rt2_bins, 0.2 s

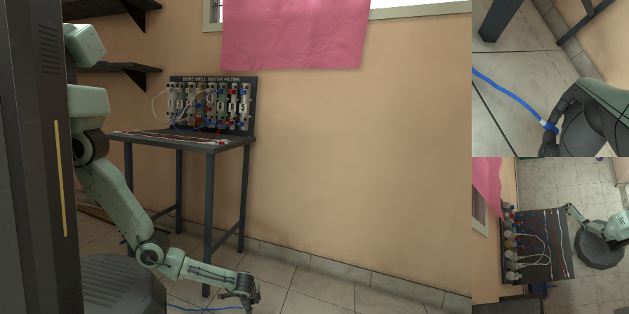R 355 -528 41, 6 -22 -97, 99 13 4, 1, tips 23 40 129, 24 69 131, 8 52 81, -13 49 73. Base. Camera -565 -648 887, 95 23 -20, 24 -97 5

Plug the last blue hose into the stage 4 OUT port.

0 128 128 128 128 128 128 255 128 128 128 128 128 128 128 128 128 128 128 128 128 128 128
